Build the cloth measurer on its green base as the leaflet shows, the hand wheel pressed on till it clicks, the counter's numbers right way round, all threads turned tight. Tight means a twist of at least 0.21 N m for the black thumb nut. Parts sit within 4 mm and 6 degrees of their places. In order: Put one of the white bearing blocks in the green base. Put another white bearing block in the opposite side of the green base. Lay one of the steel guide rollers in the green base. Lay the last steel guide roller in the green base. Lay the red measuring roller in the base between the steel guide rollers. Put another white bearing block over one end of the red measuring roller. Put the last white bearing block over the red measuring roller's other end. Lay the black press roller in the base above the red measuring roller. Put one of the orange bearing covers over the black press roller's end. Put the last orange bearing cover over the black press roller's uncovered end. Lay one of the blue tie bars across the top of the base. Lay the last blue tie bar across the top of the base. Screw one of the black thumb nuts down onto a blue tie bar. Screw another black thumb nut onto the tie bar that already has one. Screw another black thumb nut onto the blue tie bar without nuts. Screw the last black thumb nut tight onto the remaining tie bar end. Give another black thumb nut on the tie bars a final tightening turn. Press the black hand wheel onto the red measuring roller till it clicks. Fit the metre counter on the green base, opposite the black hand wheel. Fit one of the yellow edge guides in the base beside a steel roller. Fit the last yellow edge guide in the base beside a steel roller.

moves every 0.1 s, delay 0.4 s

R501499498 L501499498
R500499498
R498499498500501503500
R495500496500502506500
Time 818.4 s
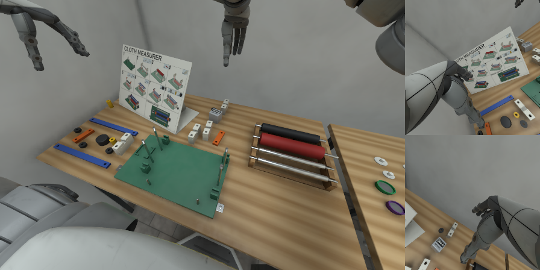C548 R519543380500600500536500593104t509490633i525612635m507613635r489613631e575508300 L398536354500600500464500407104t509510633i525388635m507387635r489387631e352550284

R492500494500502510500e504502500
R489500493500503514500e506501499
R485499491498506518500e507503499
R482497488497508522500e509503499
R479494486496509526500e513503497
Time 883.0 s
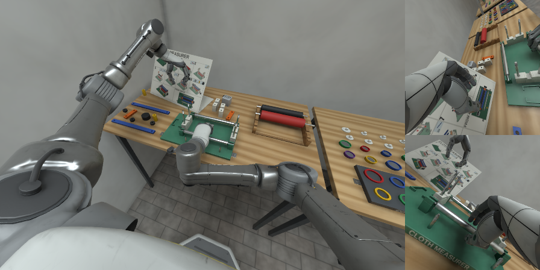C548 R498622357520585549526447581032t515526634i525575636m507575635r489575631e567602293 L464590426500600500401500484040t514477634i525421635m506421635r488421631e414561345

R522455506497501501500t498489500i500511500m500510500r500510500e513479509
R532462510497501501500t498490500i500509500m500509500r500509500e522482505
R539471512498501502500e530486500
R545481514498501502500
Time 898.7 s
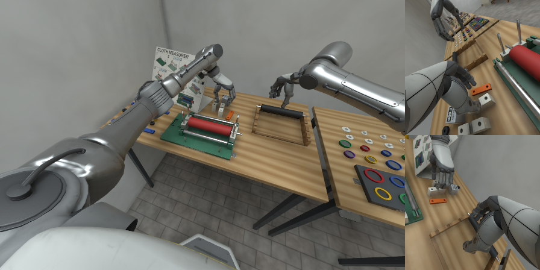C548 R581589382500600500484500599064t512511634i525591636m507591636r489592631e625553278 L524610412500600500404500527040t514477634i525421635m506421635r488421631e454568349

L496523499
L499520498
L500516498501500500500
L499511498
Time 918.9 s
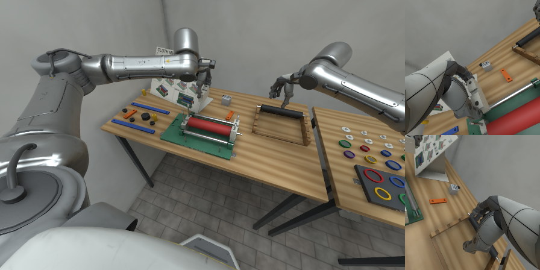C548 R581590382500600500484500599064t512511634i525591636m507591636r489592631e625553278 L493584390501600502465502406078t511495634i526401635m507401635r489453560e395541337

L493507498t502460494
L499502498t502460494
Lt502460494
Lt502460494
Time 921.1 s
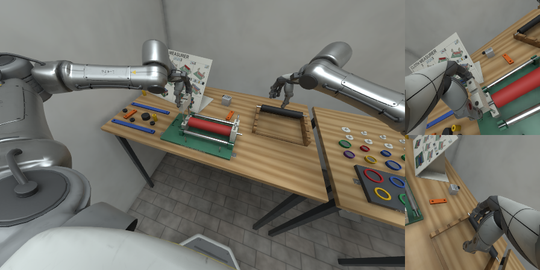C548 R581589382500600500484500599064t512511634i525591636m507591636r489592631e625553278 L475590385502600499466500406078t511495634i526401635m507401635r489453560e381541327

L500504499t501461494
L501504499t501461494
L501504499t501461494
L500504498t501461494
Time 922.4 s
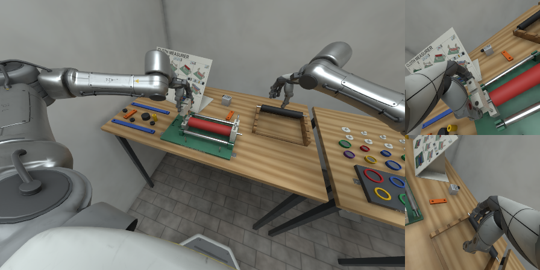C548 R581589382500600500484500599064t512511634i525591636m507591636r489592631e625553278 L475596384502600499466500406078t511495634i526401635m507401635r489453560e381543327

L501524499t501461494
L500518499t501463495i499520500e503509504
L500511499500500500500t500482499i500509500m499509499
Lt500501500i499500500m500500501
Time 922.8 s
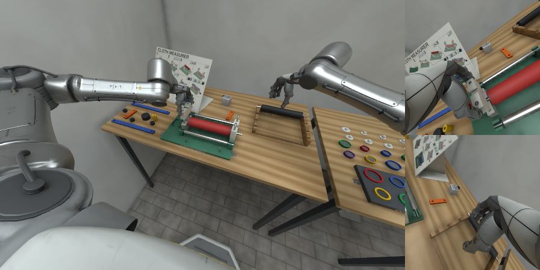C548 R581589382500600500484500599064t512511634i525591636m507591636r489592631e625553278 L475605385502600499466500406078t511495634i526401635m507401635r489453560e381548328

Li499499500m500499500
Li500499500
Lt500499500i500499500m500499499
Lt500501500i500498500m500499500
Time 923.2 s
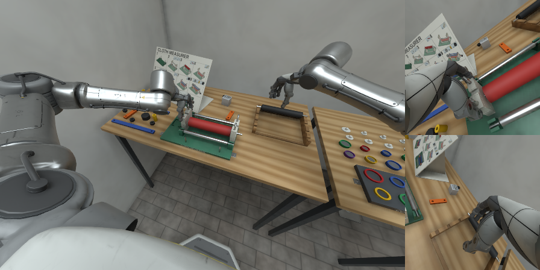C548 R581589382500600500484500599064t512511634i525591636m507591636r489592631e625553278 L475611385502600499466500406080t511497634i526401635m507400635r489453560e381551328

Lt499504500i500495500m500495500r500501501
Lt498509499i500492500m500492500r500502505
Lt498510500m500490500r500503507
Li500494500r500503507
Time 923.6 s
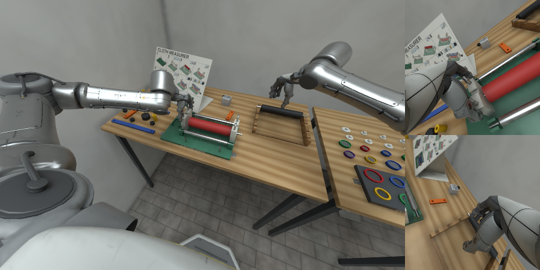C548 R581589382500600500484500599064t512511634i525591636m507591636r489592631e625553278 L475610385502600499466500406083t511498634i526399635m507399635r489453560e381551328

Lt500502500i500497500m500497500r500501506
Li500499500m500501500
Li500502500
Lr500500501
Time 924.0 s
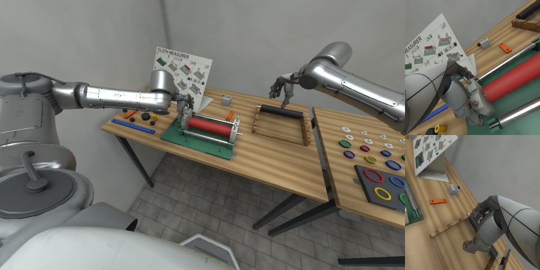C548 R581589382500600500484500599064t512511634i525591636m507591636r489592631e625553278 L475610385502600499466500406104t509509633i526390635m507388635r489456567e381551328

hold
Li500496499
Li500495498
R507503505500503500500t501504500i500496500m500496500r500496500 L500489498
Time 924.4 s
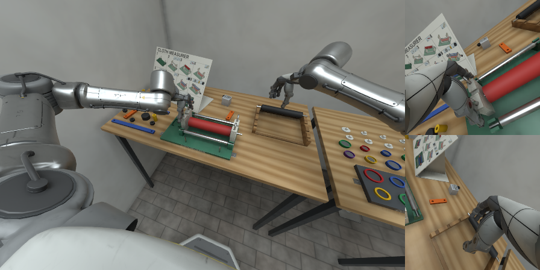C548 R581589382500600500484500599064t512511634i525591636m507591636r489592631e625553278 L475610385502600499466500406101t509508633i526393637m507389635r489456571e381551328

R517509515500509500500t501505500i500495500m500495500r500495500 L500474498
R526515524500514500500i500495500m500495500r500495500 L500459499i500497499
R531519529500516500500t500499500i500499500m500499500r500496500 L499451500500499500500
R534520532501518500500t501514498i499492499m500496499 L489457507500496500500
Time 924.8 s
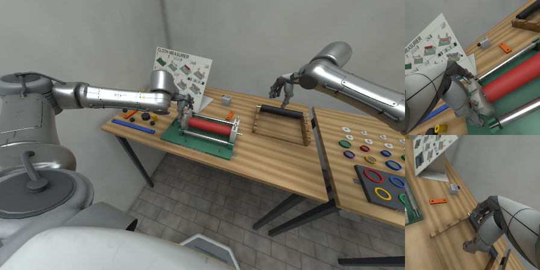C548 R582590383500600500486500599062t512512634i525590636m507590636r489591631e624553279 L475609385502600499466500406101t509508633i525392636m507389635r489456571e381550328

R535520532501518499500t500501500i500498500m500498500e473507524 L473472516500493500500
R534520532501518499500t500505500i500496500m500497500e468504526 L461487523500490501500
R532518532501518499500t499496501i500502500m500501500 L456497526500488501500
R525519524501514499500i500502500m500501500 L456501527500487501500
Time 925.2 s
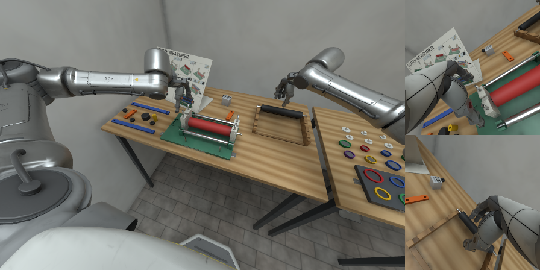C548 R594598396499600499509501600051t513517634i525584635m507585635r489585631e617557285 L472591386502600499469500405101t509508633i525393636m507389635r489456571e380541327

R515519512501508498500 L456501527501487501500e495497494
R508514503 L457501526501487501500e496496495
R503506499501501499500 L458500525501488501500e498501498
L465500521501490501500e499504500
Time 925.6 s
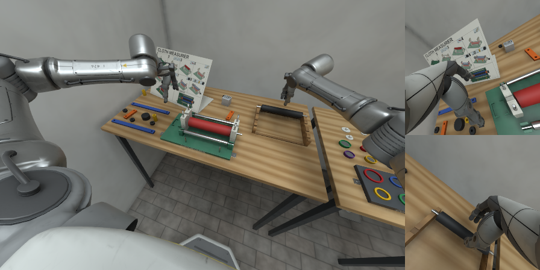C548 R608607409499600499533502594048t513519634i525583635m507584635r489585631e603558296 L454588398501600499485499401101t509508633i525393636m507389635r489456571e375538321

L473501516501492501500e501504502
R500499498 L484500509501495501500e502504503
Le503503504
hold
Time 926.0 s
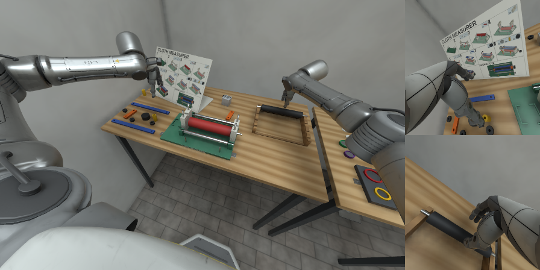C548 R610611411500600500536500593049t513518634i525584635m507584635r489585631e600560297 L436589409501600500503500400101t509508633i525393636m507389635r489456571e373536319

L501499498500500500500
hold
hold
hold
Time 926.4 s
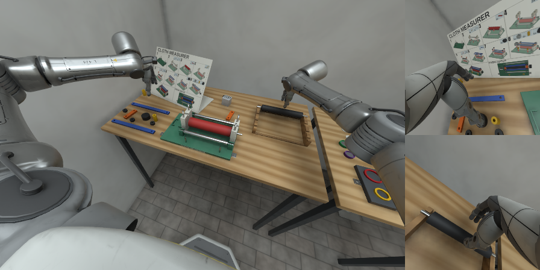C548 R610611411500600500536500593049t513518634i525584635m507584635r489585631e600560297 L432590412500600500507500400101t509508633i525393636m507389635r489456571e373537318

hold
R501498496
hold
hold
hold
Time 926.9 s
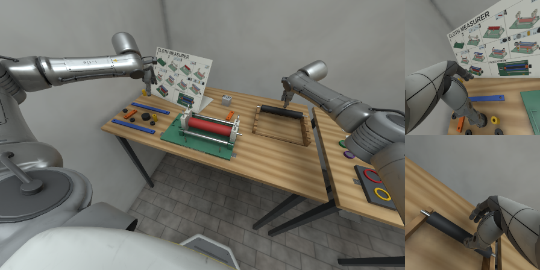C548 R610611411500600500536500593049t513518634i525584635m507584635r489585631e600560297 L432590412500600500507500400101t509508633i525393636m507389635r489456571e373537318

R498510497
R496520497
R497524497
R498522497
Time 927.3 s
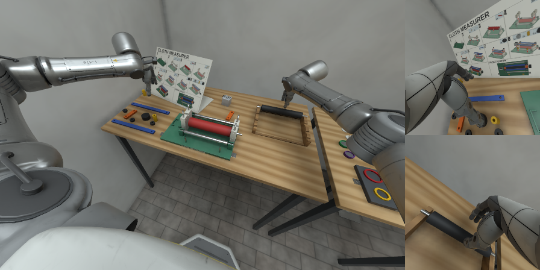C548 R610611410500600500536500593049t513518634i525584635m507584635r489585631e601560297 L432590412500600500507500400101t509508633i525393636m507389635r489456571e373537319

R499518497
R501514497 L501498498
R500508497
hold
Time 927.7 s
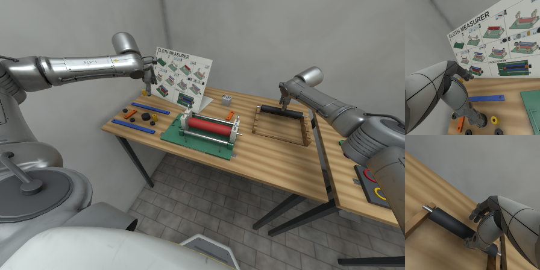C548 R609620410500600500535500594049t513518634i525584635m507584635r489585631e599566297 L432590412500600500507500400101t509508633i525393636m507389635r489456571e373537319

R500499497
Rt500502500i500498500m500498500r499498500
Rt501505500i500495500m500495500r499495500
Rt501505500r500495500
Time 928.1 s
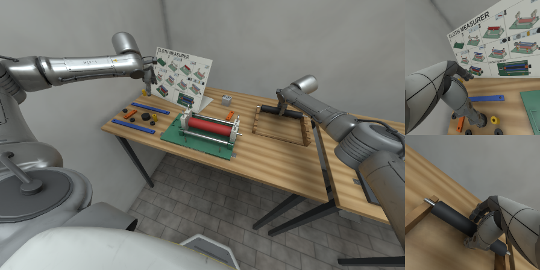C548 R609625410500600500535500593049t513518634i525584635m507584635r489585631e598568297 L432590412500600500507500400101t509508633i525393636m507389635r489456571e373537319

Rt501505500i500495500m500495500r500495500
Rt501504500i500495500m500495500r500495500
Rt501504500i500495500m500495500r500495500
Rt501504500i500495500m500495500r500495500
Rt500499500i500499500m500498500r500495500
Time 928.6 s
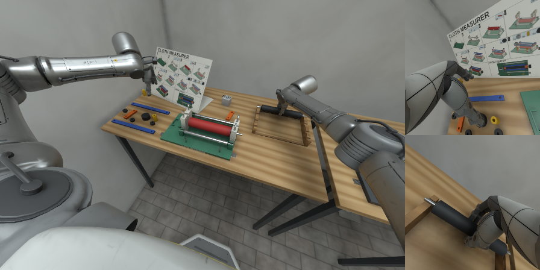C548 R609625410500600500536500593040t514523634i525579635m507579635r489580631e598568297 L432590412500600500507500400101t509508633i525393636m507389635r489456571e373537319

Rt501514496i499493498m500497498r500498499
Rt503530490i499485495m499493497r500496499
Rt505540484i498480493m499490496r500494498
Rt504538485m499489496r500494499
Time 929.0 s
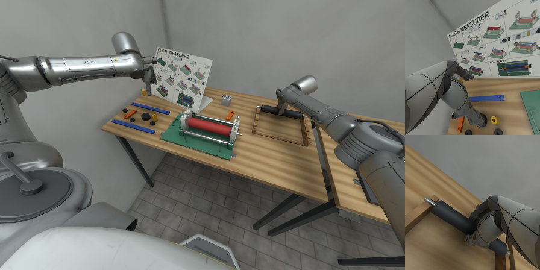C548 R609625410500600500536500593033t514525635i525574636m507574636r488574632e598568297 L432590412500600500507500400101t509508633i525393636m507389635r489456571e373537319

Rt504537485i498479493
Rt504537485m500488496
Rt504537485
R500496497t504537485r500493498
R499482497t504537485
R495467496501500501500t504537485
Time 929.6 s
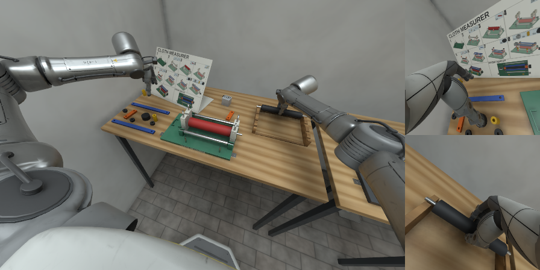C548 R609625410500600500535500594029t515528634i525573635m506574635r488574632e598568296 L432590412500600500507500400101t509508633i525393636m507389635r489456571e373537318

R480464491t503537485e513485496
R464469484t503537485
R454477482t503537485
R451482482t503537485
R450486482t503537485
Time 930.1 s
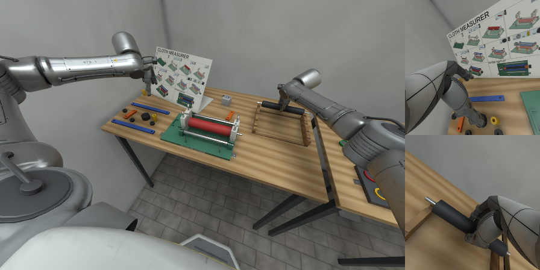C548 R604615408500600501536500593029t515528634i525573635m507574635r488574631e603564294 L432590411500600500507500400101t509508633i525393636m507389635r489456571e373537318

R450486481499499500500t503537485e494498504
R450486481t503537485e491497506
R450486481t503537485e488494509
R449486481t503537485
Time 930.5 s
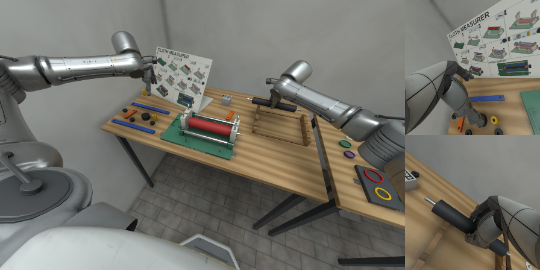C548 R584607401500600501536499593029t515528634i525573635m507574635r488574631e607563292 L432589412500600500507500400101t509508633i525393636m507389635r489456571e373537318

R448485481t503537485
R449486481t503537485m500489496
R449485481t503537485
R450485482t503537485
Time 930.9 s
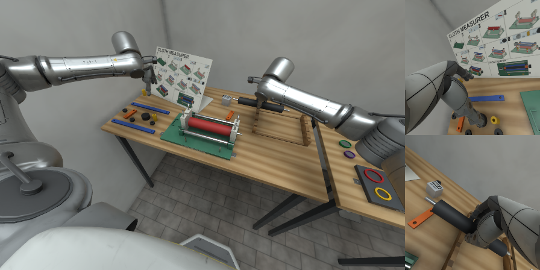C548 R562602394500600501535499594029t515528634i525573635m507574635r488574631e604561295 L432589412500600500507500400101t509508633i525393636m507389635r489456571e373537318

R450486482t503537485e473494513
R450486481t503537485e473492512
R450485481t503537485r501493498e470493512
R451486481t503537485e467494512
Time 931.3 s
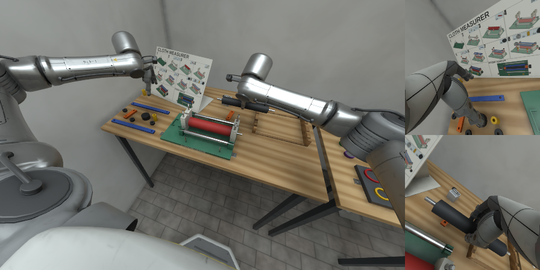C548 R540596386500600500535500594029t515528634i525573635m507574635r488574631e595560300 L432589412500600500507500400101t509508633i525393636m507389635r489456571e373537319

R452488482t502537485e466493511
R458502484t502537485e471496508
R468517487t502537485e480495505
R484523493t502537485e490500502
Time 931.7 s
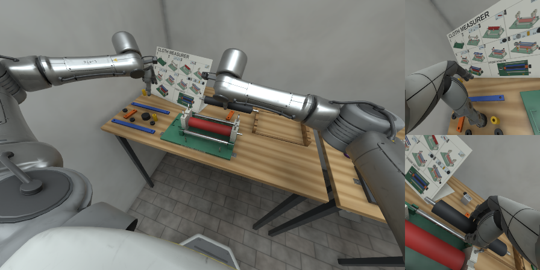C548 R518591379500600500535500594029t515528634i525573635m507574635r489574631e583557305 L432590412500600500507500400101t509508633i525393636m507389635r489456571e373537319

R496521497t502537485
R501512498t502537485
R502503498t502537485
Rt502537485
